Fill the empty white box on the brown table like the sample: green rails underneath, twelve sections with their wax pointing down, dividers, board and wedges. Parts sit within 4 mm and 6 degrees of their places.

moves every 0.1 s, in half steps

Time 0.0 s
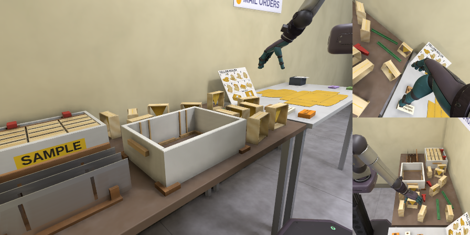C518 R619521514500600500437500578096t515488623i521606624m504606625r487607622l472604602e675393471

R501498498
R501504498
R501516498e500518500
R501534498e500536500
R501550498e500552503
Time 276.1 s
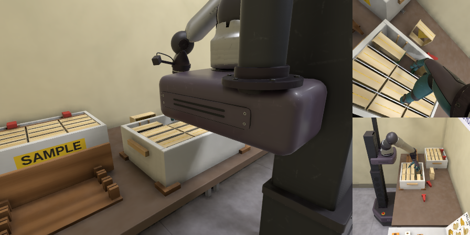C518 R501551423529588463446547570089t515495624i524599626m507600626r490540566l479539560e570434422

R504544498497500500500
R505548497
R505542494
R505530491
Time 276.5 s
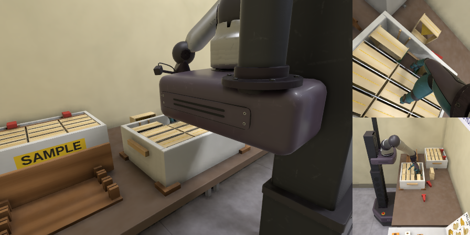C518 R502559423529588462446548569089t515495624i524599626m507600626r490540566l479539560e569439426

R506518490
R508510488
R508504491
R507502492
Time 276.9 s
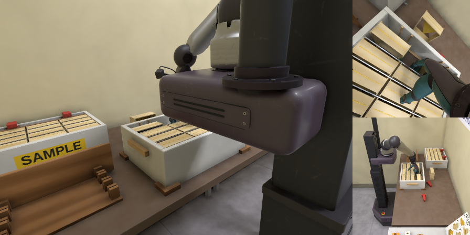C518 R503561422529588462446548569089t515495624i524599626m507600626r490540566l479539560e569441427

R507500492
hold
R504498493
R504498493
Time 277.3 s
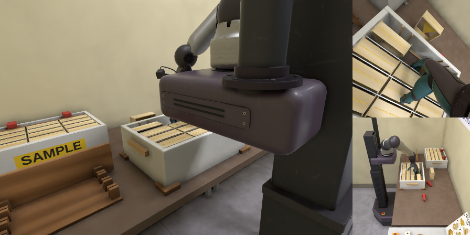C518 R503561421529588462445547569091t515495624i524600625m507601625r490540566l479539560e569441427

hold
R504500495i499498500m500498500
hold
Rm499497500
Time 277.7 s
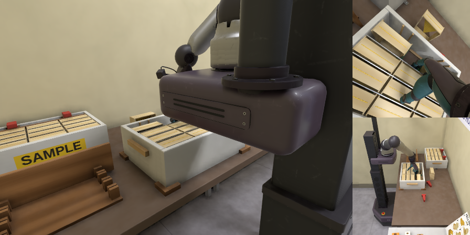C518 R504561420529588462446547569090t515495625i523600625m507600625r490540566l479539560e569441427

hold
hold
R500498497503500500500i500498500
R498498499m500499500
R497496500
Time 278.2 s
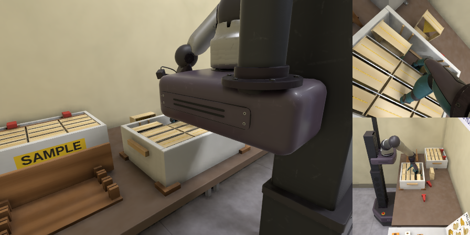C518 R503561420529588463446547570089t515495625i523599625m506599625r490540566l479539560e569441427

R497496503e502504501
R496492505i501500501
R495486506m501501500
R495474506i500501500
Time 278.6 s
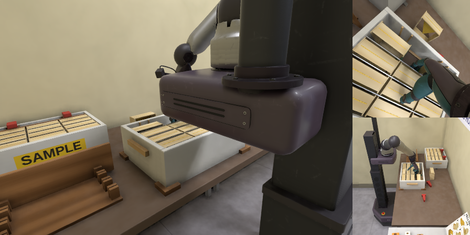C518 R503560421529588463446547570089t515495625i524599626m506599625r490540566l479539560e569440427

R496464505
R499460502
R500464497
R500476497
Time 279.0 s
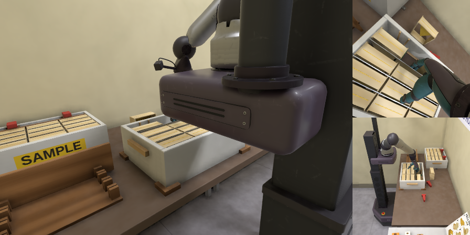C518 R502554422529588463446547570090t515495624i524599625m507600625r490540566l479539560e570435423

hold
R501496498
hold
hold
R499498502
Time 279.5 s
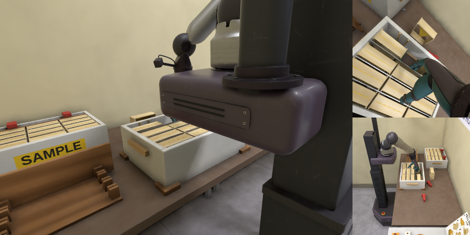C518 R502552422529588463446547570090t515495624i524599625m507600625r490540566l479539560e570434422

R497498503
R496498505
R496500505
hold
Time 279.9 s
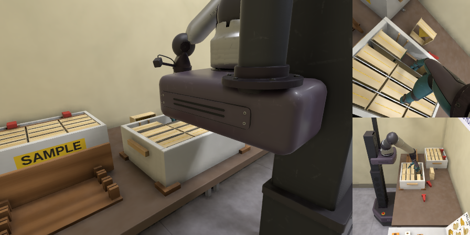C518 R502552423529588463446547570090t515495624i524599625m507600625r490540566l479539560e570434422

R499500502
R499498502
R499498502
R497498503
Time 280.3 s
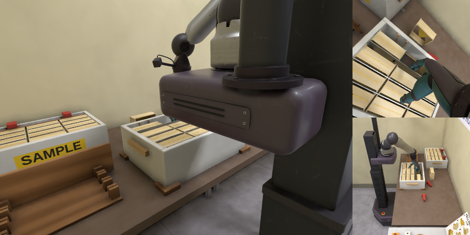C518 R501552424529588463446547570090t515495624i524599625m507600625r490540566l479539560e569434423

R496500505
R495500503
R495500503
hold
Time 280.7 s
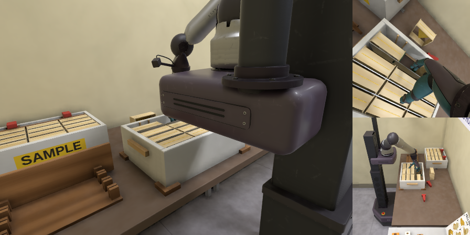C518 R500552424529588463446547570090t515495624i524599625m507600625r490540566l479539560e569435423

R499498502
hold
hold
hold
R495474506t500511500i500488500m500488500e506490490
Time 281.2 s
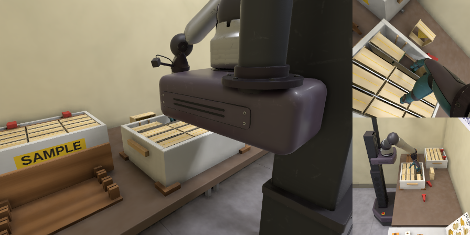C518 R500552425529588463446547570090t515495624i524599625m507600625r490540566l479539560e569435423

R483452517503500503500t500512500e506480481
R452454543515500510500t500510500i500489500m500488500e492482491
R423472568527500521500t500510500i500488500m500488500e475498510
R399490587539500531500t500500499i500499500m500499500e465516528
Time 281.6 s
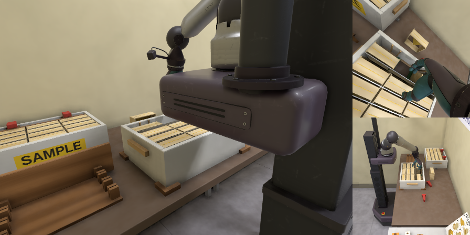C518 R493546432524592470443539573062t515508625i523584626m507584625r490540566l479539560e568433422

R390498598545500536500t500505500i500498500m500499500r500500499l500500499e469538542
R387506598545500539500t500502500i500496500m500496500r499500500l500501500e476568556
R387514598544500538500t500505500i500495500m500495500l500501500e479596564
R392528592530500526500t500504500i500496500m500495500l500500501e462600565
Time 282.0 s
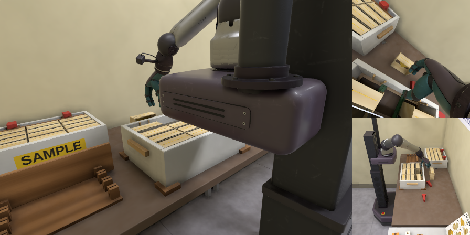C518 R473547450504600495439507579053t515512625i523579626m507580625r490540566l479540559e563442431

R403542585517500514500t500504500e440586557
R428552562t500503500i500497500m500497500r501500500l500499500e445574545
R457556537i500499500m500499500
R483540514
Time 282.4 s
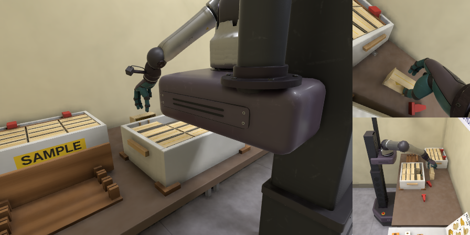C518 R459555462498600501438498579046t515516624i523577626m507577625r490540566l478539560e554455439

R495522503i500501500m500501500
R498506499502500501500
hold
R501500498
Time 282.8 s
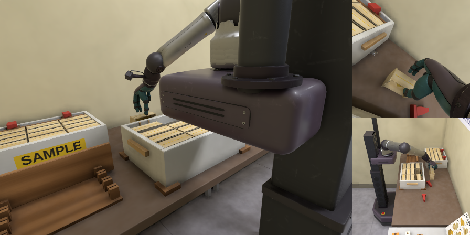C518 R459558463498600502438497579047t515516624i523578626m507578625r490540566l478539560e553458440

hold
R501508498
R501522498
R501526498
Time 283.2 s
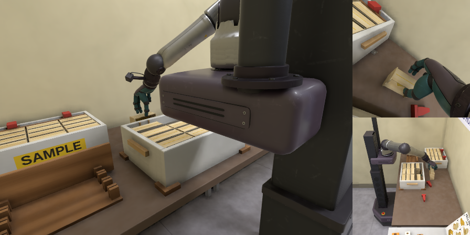C518 R459560463498600502438497579047t515516624i523578626m507578625r490540566l478539560e553459440

R501518498
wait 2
R501500498
hold
Rt500505500i500495500m500495500
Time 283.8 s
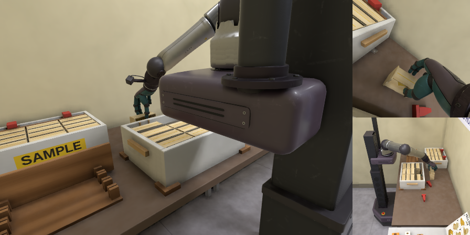C518 R459562463498600502438497579047t515516624i523578626m507578625r490540566l478539560e553461441

hold
Rt500505500i500494500m500495500
Rt500504500i500494500m500495500
Rt500499500i500494500m500495500
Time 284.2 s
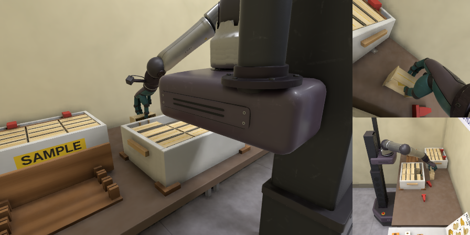C518 R459562463498600502438497579037t515520625i524572626m507572626r490540566l478539560e553461441

Rt500501500i500499500m500499500
Rt500507499i500498499m500499499r500500499l501500499
Rt501513498i500497499m499498499r500500497l501500497
Rt501514497i499495498m499496498
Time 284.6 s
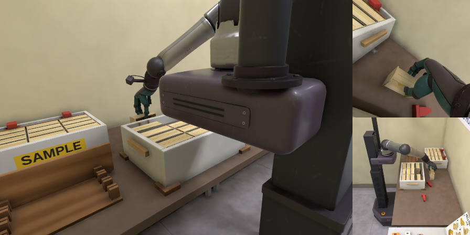C518 R459562463498600502438497579035t515521625i524571626m507572625r491540565l479539559e553461441

R501498498t501512498i499494499r500500497l501500497
Ri499492498m500493498r500500497l501501497
Rt501512498
Rr499500497l500500498
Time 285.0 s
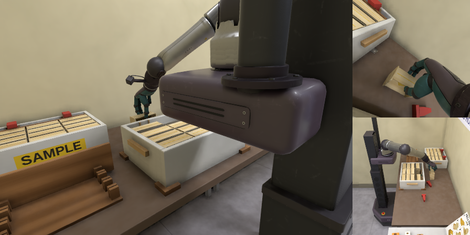C518 R459562463498600502438497579034t515521625i524570625m506571625r491540561l480540555e553461441

Ri499494499m500495499r499500497l500500498
hold
R501484498
R501460498i500493499r500501498l500501499e501466490
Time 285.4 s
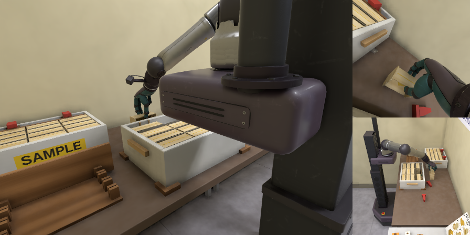C518 R459561463498600502438497579034t515521625i523571625m506571625r490540558l479540553e553461441

R501428498e504438480
R501398498e506414468
R508376491501500498500m500494498r500501499l500501499e515396455
R517364483e523386440
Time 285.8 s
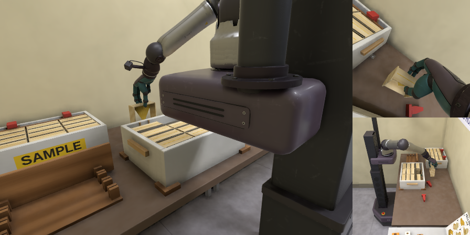C518 R459546463498600503439497579034t515521625i524571626m507571625r490541557l478541552e554448436

R537374463e537388426
R561392444501500498500r500502499e553394414
R581424425503500497500e563410409
R597456412502500494500e568428408
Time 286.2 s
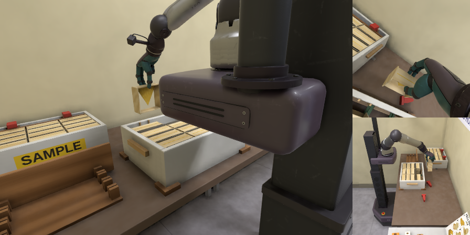C518 R468527455499600504439496579034t515521625i524570626m507571625r490543556l478541551e562429422

R601484407502500494500e567446413
R598498410502500494500e565462419
R584508424e556478435
R561516444e544494461
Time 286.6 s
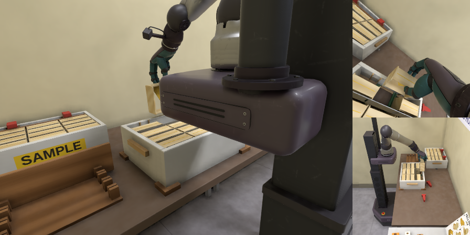C518 R484525440502600506439496579034t515521625i524570626m507571625r490543556l478541551e574422408

R537518466
R517512483
hold
hold
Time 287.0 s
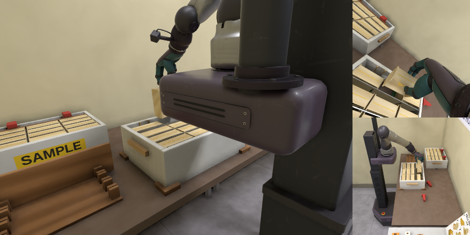C518 R489527436502600506439497579034t515521625i524570626m507571625r490543556l478541551e577422406

hold
R500516500498500499500
R502536501498502499500
R502560501e505566565
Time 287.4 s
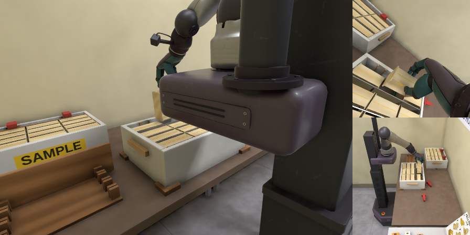C518 R489531436503600505439498579034t515521625i524570626m507571625r490543556l478541551e577424408

R500578500e509592579
R500590500e509608582
R501594498e505610573
R501586498e502600559
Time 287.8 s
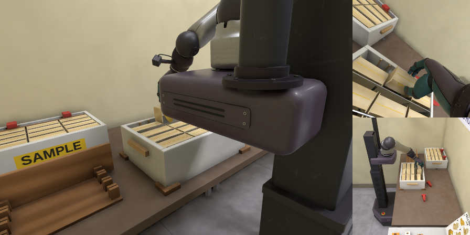C518 R489546437502600505439498579034t515521625i524570626m507571625r490543556l478541551e578441422

R501572498e502584544
R501544498500500500500
R500520497
Rt502513498i499493499
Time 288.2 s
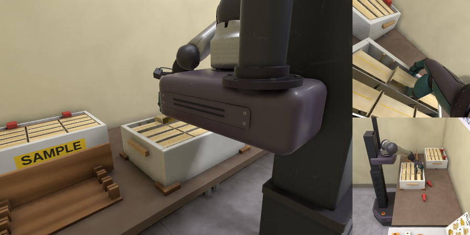C518 R489554437502600504439498579034t515521625i524570626m507571625r490543556l478541551e579452427

hold
R501500498
hold
hold
R503504500499500502500
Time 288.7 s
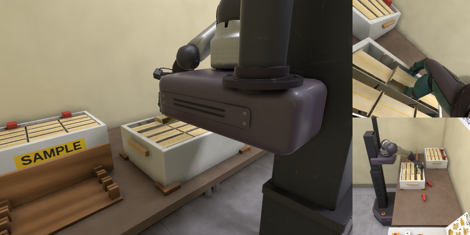C518 R489554437503600504439498579034t516521625i524571626m507571625r490543556l478541551e579452427

R503508500497500503500
R503510500496498505500
hold
R500502497497500503500
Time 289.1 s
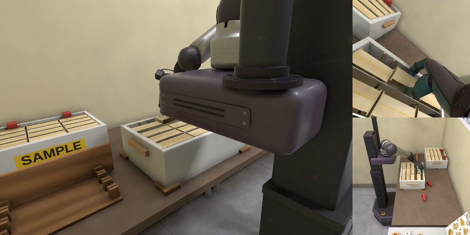C518 R490555437501600503439498579034t516521625i524571626m507571625r490543556l478541551e580454427

R498500499497500503500
R498500499
R501502498497500503500
R503504500
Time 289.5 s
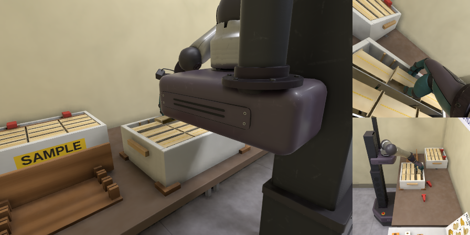C518 R489556437499600501439498579034t516521625i524571626m507571625r490543556l478541551e581454427

R504508501499500504500
R506508502499500504500
R507508501
R508506497497500500500
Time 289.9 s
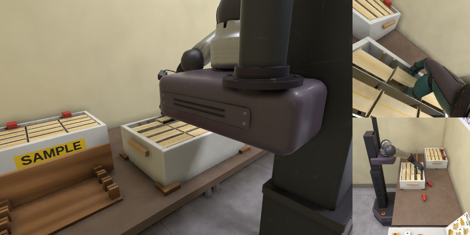C518 R490557437497600500439498579034t516521625i524571626m507571625r490543556l478541551e583456426

R509502492495500496500
R509500489494500495500
R508498488494500495500t501513497m500495499
R506498490494500495500
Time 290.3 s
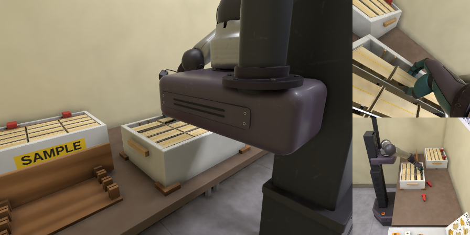C518 R492558436499600497439502579034t516521625i524571626m507571625r490543556l478541551e582453426

R505498491494500495500
R504498493494500495500
Re497492500
R503500497
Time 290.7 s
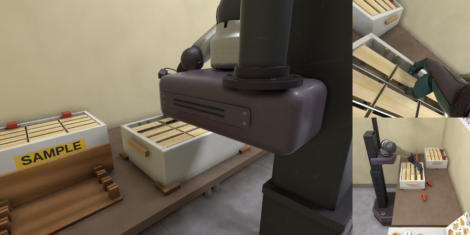C518 R492557435502600494439506579034t516522624i524571626m507571625r490543556l478541551e580450426

R503502497
hold
hold
hold
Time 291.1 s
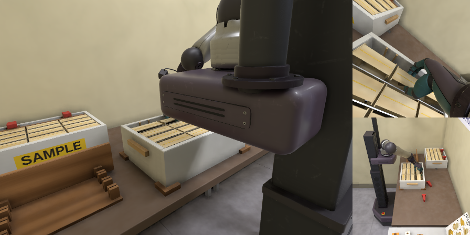C518 R493558435502600494439506579034t516522624i524571626m507571625r490543556l478541551e581451426

R500498500t500509498i499494498m500496499
R499496502t500503500i500498500m500499500
R497496503t500499500i500501500m500501500
R496494502t500497500i500504500m500503500
R497486500t500496500i500505500m500505500
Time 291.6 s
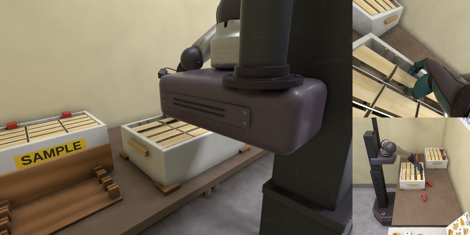C518 R492557435502600494439506579038t515519625i524572626m507573626r490543556l478541551e580450426

R502478501
R516472512t500499500i500503500m500502500r500500501l500500501
R533472526502500501500r500499502l501498502
R554478541506498502500i500500499r500498506l501498505e544466446
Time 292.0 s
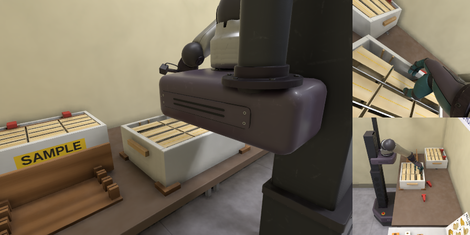C518 R494553437502600494439506579044t515517625i524577626m507576626r490543557l478541552e580444422

R569490554509498505500t500501500m499500500r500499504l500499504e561484442
R580498561510496506500i500499500l500499503e566498438
R581502562510496506500r500498503l500500502e560502443
R569508552510498503500r500498504e547508458
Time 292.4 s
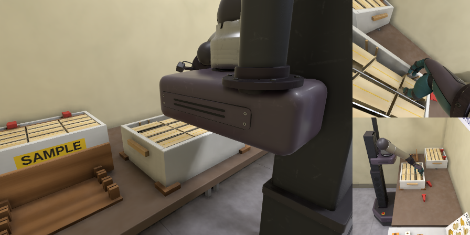C518 R507552447499600499437500578043t515518625i524576625m506576626r490541562l478539556e591442412

R551512539l500500502
R529512522504500501500
Rr500501501l500500502
Rr500501501
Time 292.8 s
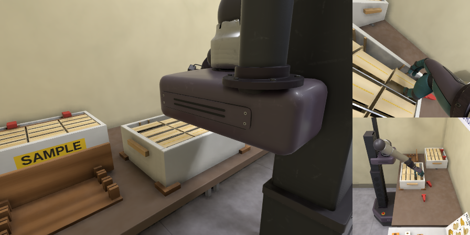C518 R513554453498600502437497578043t515518625i524576626m506576626r490540565l478539558e595443409

R501500498l501500501
hold
hold
R498514499
R500526500
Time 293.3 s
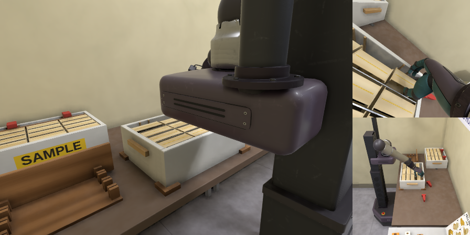C518 R514555453498600503437497578043t515518625i524576626m506576626r490540566l479539559e595444409

R500526500
hold
hold
hold
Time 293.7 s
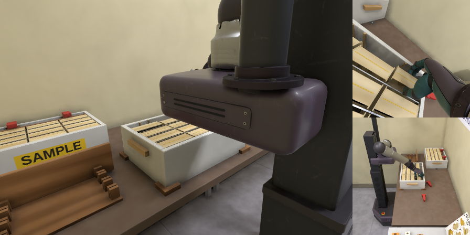C518 R514558453498600503437497578043t515518625i524576626m506576626r490540566l479539559e596448410

hold
Rt500505500i500494500m500494500
hold
Rt500505500i500494500m500494500
Rt500501500i500498500m500499500
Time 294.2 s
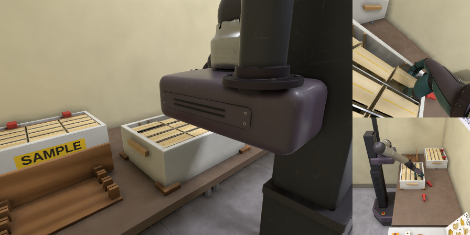C518 R514558453498600503437497578036t515520625i524571626m506572626r490540566l479539559e596448410

Rt500506499i499497499m500498499
Rt500511498i499495499m500496498r500500497l500500498
Rt501513497i499494499m500494498
Rl501500497
Rt501513497i499493498m500494498r500500497
Rl501501498
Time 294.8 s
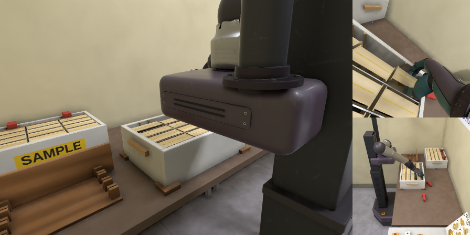C518 R514558453498600503437497578034t515522624i524571625m506571625r491540562l480539556e596448410

Rr500500497l500500498
hold
Ri500493499r499500497l500500498
hold
Rr500501498l500501498
R499498502498502499500
